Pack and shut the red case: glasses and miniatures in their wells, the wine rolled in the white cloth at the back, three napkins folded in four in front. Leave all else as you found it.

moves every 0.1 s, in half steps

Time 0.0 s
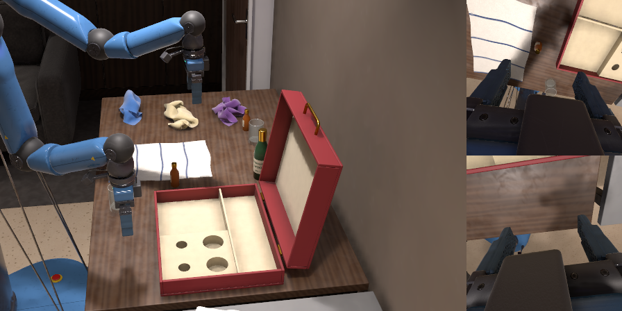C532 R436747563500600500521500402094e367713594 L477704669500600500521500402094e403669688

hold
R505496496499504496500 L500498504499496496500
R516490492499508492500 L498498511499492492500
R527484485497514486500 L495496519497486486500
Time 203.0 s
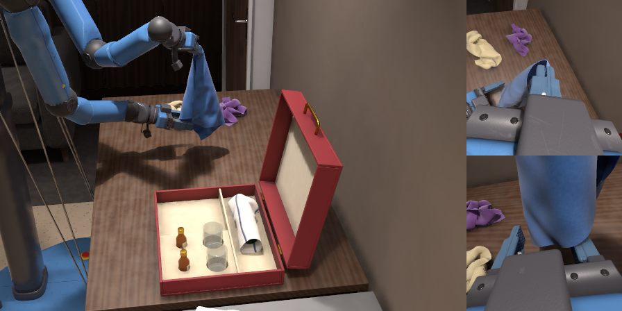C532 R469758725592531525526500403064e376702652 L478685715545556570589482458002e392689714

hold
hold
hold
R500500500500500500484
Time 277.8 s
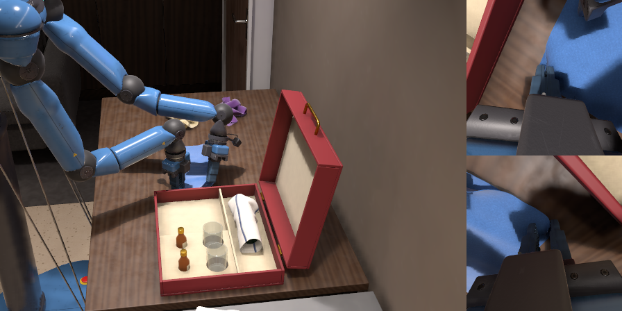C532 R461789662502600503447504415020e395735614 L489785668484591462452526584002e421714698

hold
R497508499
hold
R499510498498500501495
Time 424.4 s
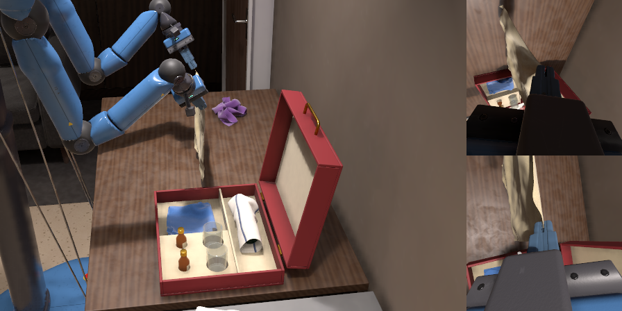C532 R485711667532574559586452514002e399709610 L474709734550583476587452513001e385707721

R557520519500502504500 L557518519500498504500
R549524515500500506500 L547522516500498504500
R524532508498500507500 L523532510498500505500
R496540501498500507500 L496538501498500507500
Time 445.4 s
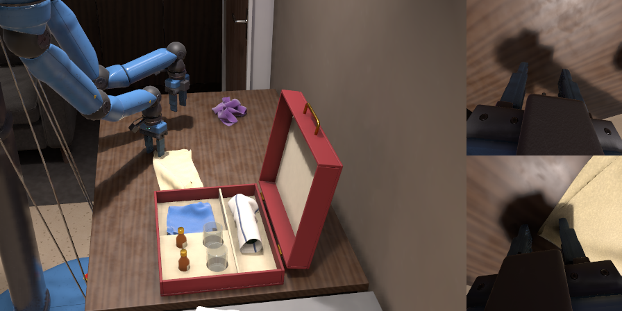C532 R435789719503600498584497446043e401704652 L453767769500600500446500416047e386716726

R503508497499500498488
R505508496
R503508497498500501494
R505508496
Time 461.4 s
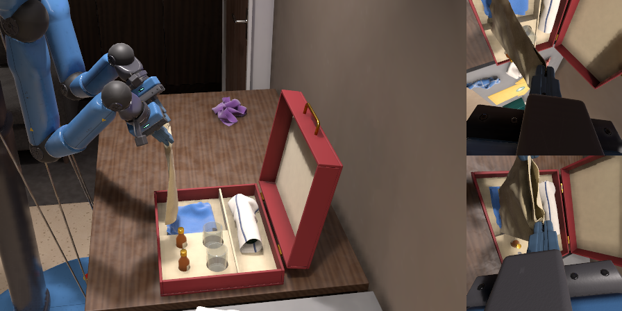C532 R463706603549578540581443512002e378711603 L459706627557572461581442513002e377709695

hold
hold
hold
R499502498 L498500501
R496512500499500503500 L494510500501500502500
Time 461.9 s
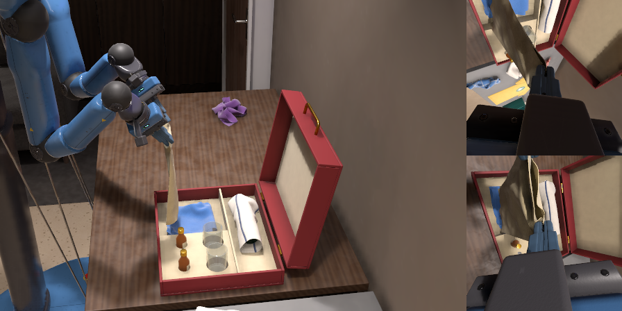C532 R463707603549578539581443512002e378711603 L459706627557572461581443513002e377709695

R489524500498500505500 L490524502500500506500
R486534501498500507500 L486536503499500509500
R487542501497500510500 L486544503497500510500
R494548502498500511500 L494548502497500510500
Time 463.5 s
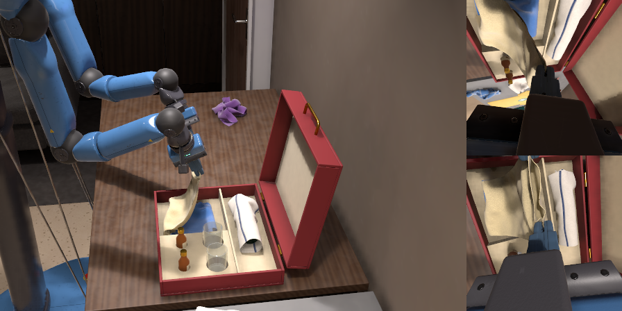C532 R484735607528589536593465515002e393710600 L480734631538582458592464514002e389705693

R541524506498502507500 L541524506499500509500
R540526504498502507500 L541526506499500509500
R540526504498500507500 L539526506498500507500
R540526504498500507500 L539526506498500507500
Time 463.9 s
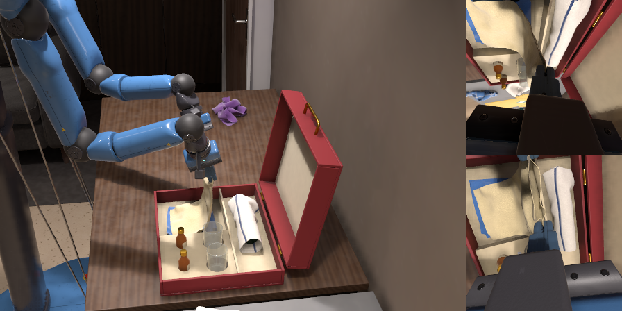C532 R494740608523591535594471515002e403708599 L489740632533584457594471514002e397701692

R538528504498500507500 L538528504498498507500
R536530505498500507500 L536530505498498507500
R536532503498500507500 L534532506499500509500
R536532503499500509500 L536532505499500509500
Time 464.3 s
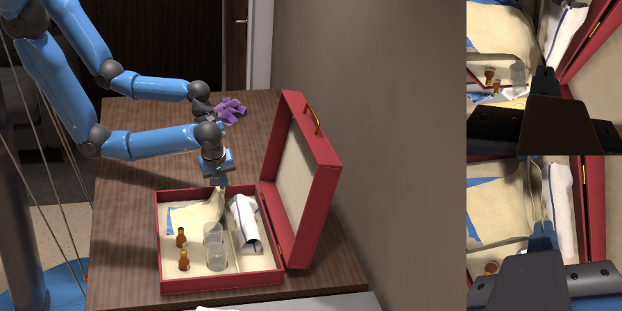C532 R502748609517592535596477515002e412704599 L498747633527586456596477515002e407696690

R534530504499500509500 L536530505500500506500
R527524504498500505500 L527524504500500504500
R518516502497500503500 L517516504500500504500
L507506502
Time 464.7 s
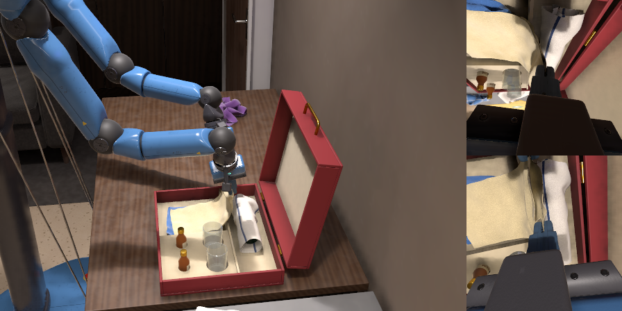C532 R507752609513593534597481515002e420701599 L503752634524587456597481515002e415690688

R500500500
hold
hold
hold
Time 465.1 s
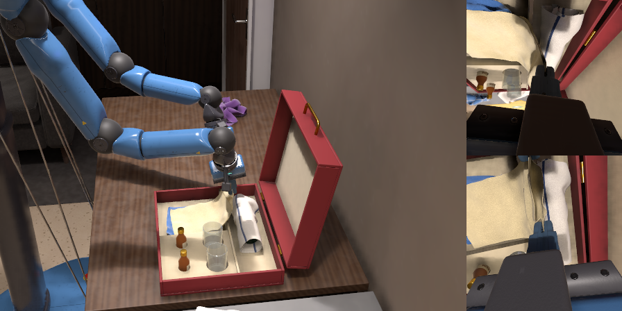C532 R507752610513593534597481515002e420701599 L503752634524587456597481515002e415689688

hold
R501508497 L502510499
R503518497501500502500 L501518497501500502500
R504524494 L502524495499500503500
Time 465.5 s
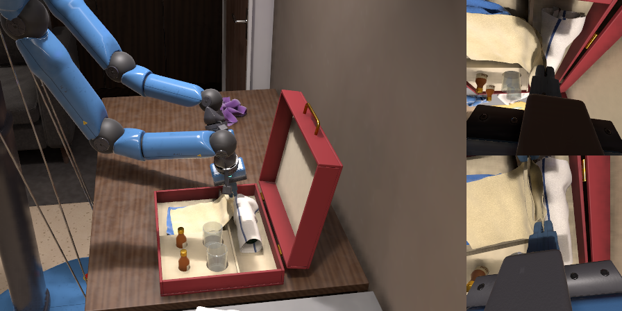C532 R508755609512593534597482515002e421700598 L504755633523587456597481515002e416688688

R499526492 L499526492
R486520491 L488520492
R475508490499500498500 L477506490500500496500
R466498490500500494500 L467498491502500493500
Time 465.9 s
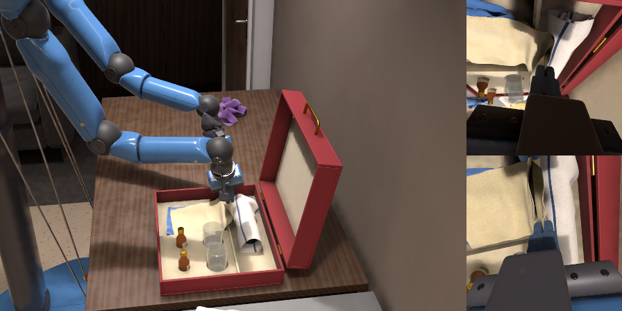C532 R505759607513593534597481515002e418701598 L500758631524586456597480515002e415689687

R461494489500500494500 L460496492
R461496489500500494500 L460496490500500496500
R464502490502500495500 L464502490502500493500
R467508491502500495500 L466508490502500493500
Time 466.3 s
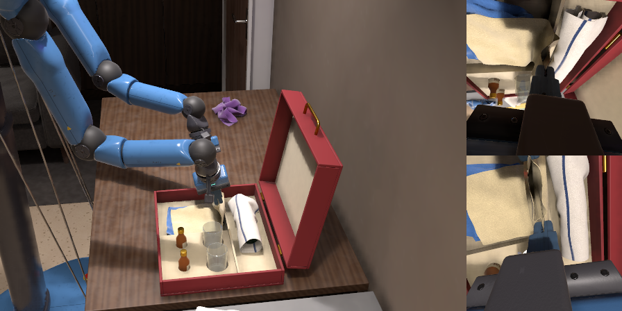C532 R496758605518592535596476515002e408706598 L492758629529586457596475515002e405697689

R467510491502500493500 L466510490502498495500
R464510490502500493500 L465510492502498495500
R464510490500500494500 L465510492503500492500
R465512492500500494500 L465512492503500492500
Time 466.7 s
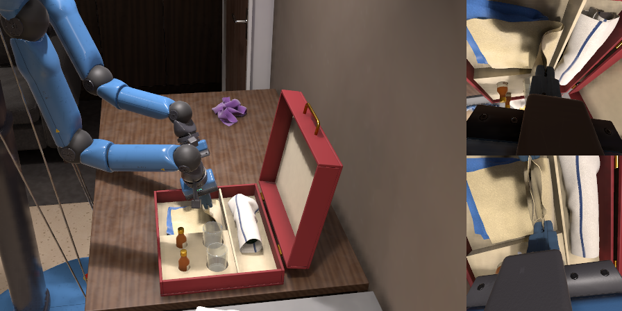C532 R488761603522591535595471515002e398709599 L484761627533585459594470515002e397701690

R467514491500502494500 L465514492502500493500
R469518493500500494500 L467518491502500495500
R472522494500500494500 L469522493502500495500
R471524492500500494500 L472522494502500495500
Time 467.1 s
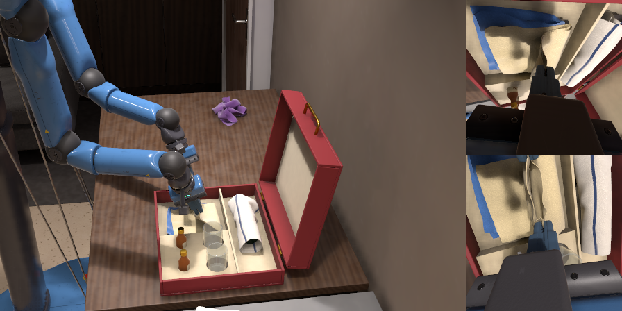C532 R482765601526590535593467515002e390711600 L478764625536584460593467514002e390704691

R471522492500502494500 L470522494502500495500
R472522494500502494500 L470524494502498495500
R473524496500500494500 L472524494502498493500
R474528495498500494500 L473528496502500495500
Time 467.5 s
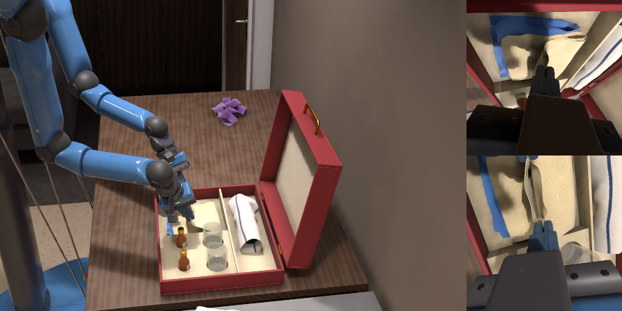C532 R476771600531588535591462514002e382711602 L471770624541583462591462515002e384706693

R479530495498500494500 L476530494502500495500
R479532495498502494500 L479532495502500495500
R481530495500502494500 L479530495502500495500
R484524498 L482522498
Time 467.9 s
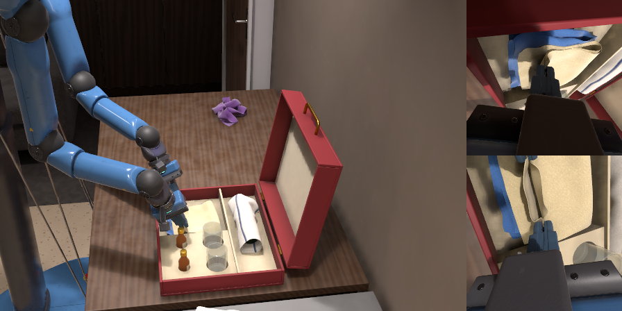C532 R471777599535587534590458514002e376711604 L466777623544582463590458514002e381707693

R490514497499500498500 L487514499501498497500
R495508498 L494508500
hold
R500500500
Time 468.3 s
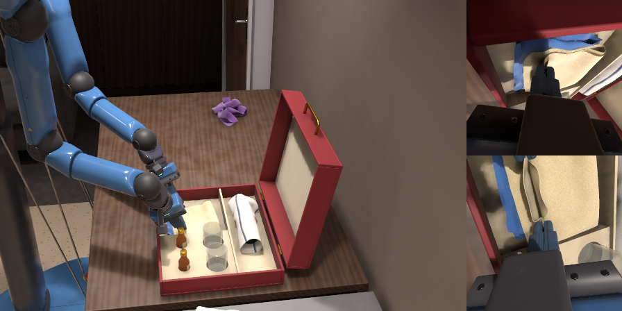C532 R470779599535587534590458514002e375711604 L465778623545582464589458514002e380708693

hold
L500500500
R497504499 L498504501
R496508500 L496508500
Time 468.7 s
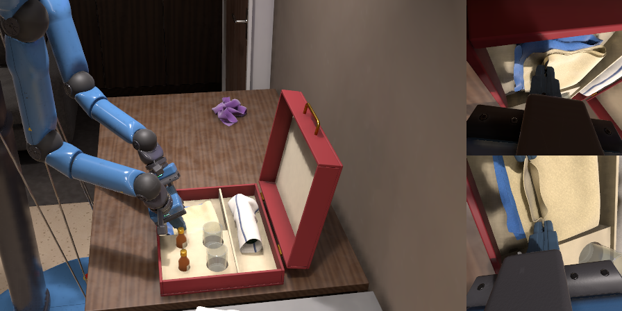C532 R470780599535587534590458514002e375711604 L465779623545582464589458514002e380708693

R496506500
L498502501
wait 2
R500498500500500500512 L500500500500500500512
hold
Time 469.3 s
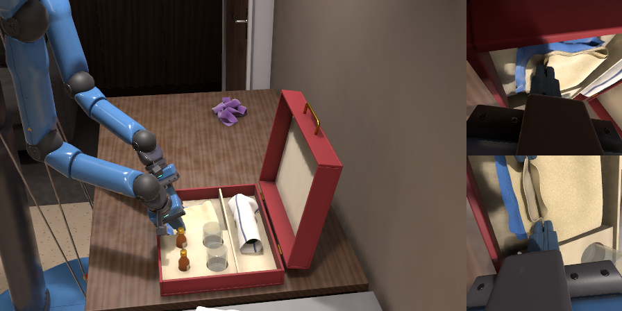C532 R470780599535587534590458514002e375711604 L465780623545582464589458514002e380708693

hold
hold
hold
R498500501
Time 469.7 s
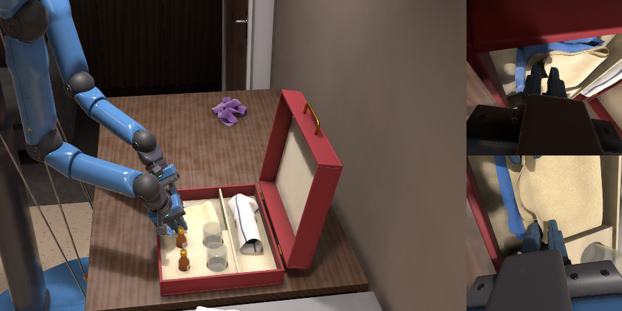C532 R470780599536587534590458514014e375711604 L465780623545582464589458514014e380708693

hold
R500500500
hold
R498500501 L498498501501500502500
R489500498498500507500 L489500500500500506500
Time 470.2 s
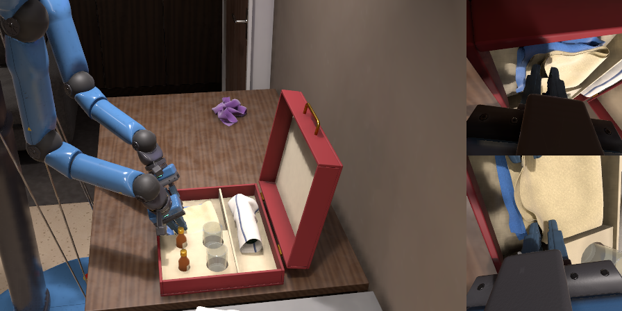C532 R469780599536587534590458514014e375711604 L464780623544582464590458514014e380708693

R477498496496500512500 L478498500499500513500
R472490494495502515500 L470490501498500516500
R469482493494502517500 L469482503498500516500
R476472492494500513500 L477472507499500513500
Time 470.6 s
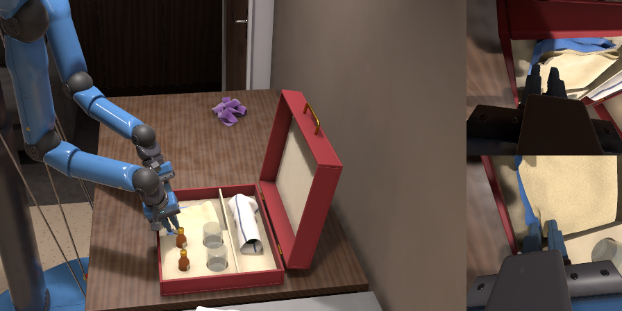C532 R464778597526592531594469514014e374711605 L459778623535586463594468515014e378708694

R484464493497500508500 L487462510501500508500
R492460495497502503500 L491460514504500505500
R496460495 L493462516503498503500
R500462496498500501500 L496462517503498503500
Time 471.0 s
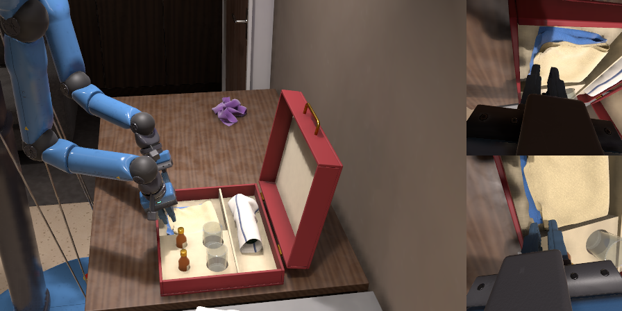C532 R461769596523593528595472514014e372711605 L456768626531588465595472515014e376709697

R502462495 L496462519505498502500
R501460497 L499460520506498500500
R501460497498500501500 L499460520506500500500
R502462495 L498462518505500502500
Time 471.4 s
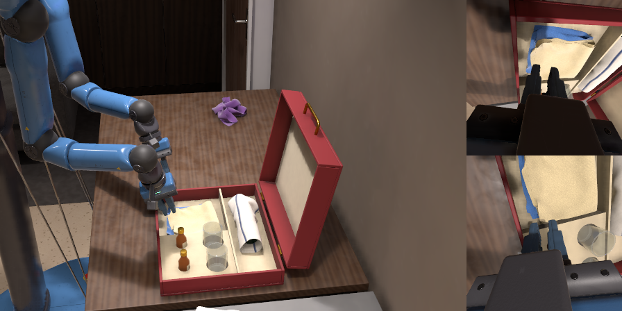C532 R462760595523594527595473515014e373711605 L456760631531590469595472514014e375710698

R502462495 L497462520505498502500
R500460496497500499500 L497460520504498500500
R501462497 L498462518504498500500
R501470497 L499472515504498500500
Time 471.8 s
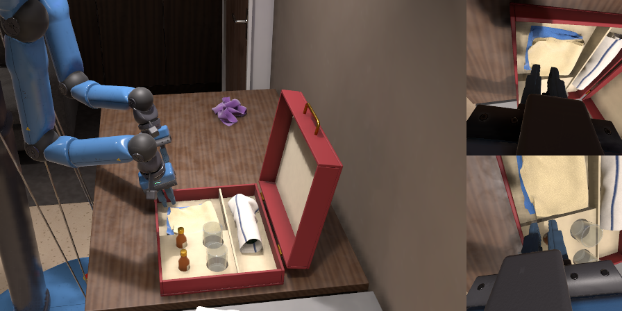C532 R462752594523594525595472515014e374711605 L455751635531591472595472515014e374710699

R501480497 L500480511
R502490499 L500490504
hold
R500500500
hold
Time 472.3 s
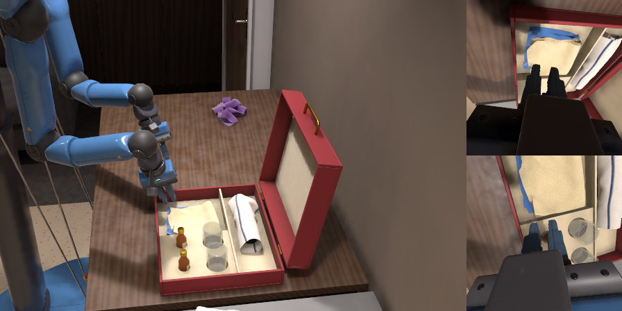C532 R462750594523594525595472515014e375711604 L455750636531591473595472515014e374710699

hold
hold
hold
L499498498
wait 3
